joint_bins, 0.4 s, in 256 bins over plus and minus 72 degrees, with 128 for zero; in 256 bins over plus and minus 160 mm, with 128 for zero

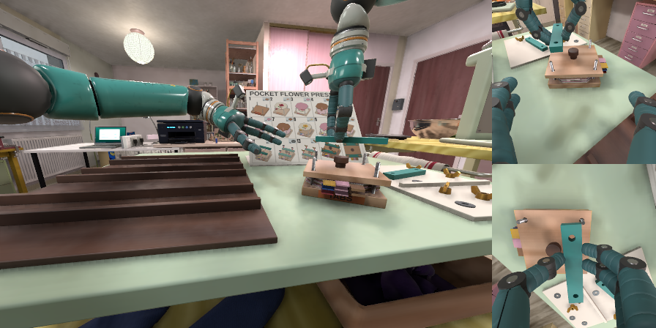R joints 134 62 -94 93 110 -84 73, 546 -150 909, -1 -1 -100, 96 -28 0, 19, tips 0 -19 145, 12 17 146, -12 17 147. L joints 95 47 -54 69 -44 74 -172, 561 -9 888, -31 -85 -43, -93 37 -7, 126, tips 0 79 143, 12 -77 144, -12 -77 144. Torso joints 352. Base. Camera 184 9 925, 97 9 -23, 9 -100 0

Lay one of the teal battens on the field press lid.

128 127 128 131 127 130 136 8 128 128 128 128 128 128 128 128 128 128 128 128 128 128 128 128 254 128 128 128 128 128 128 128 128 128 128 128 128 128
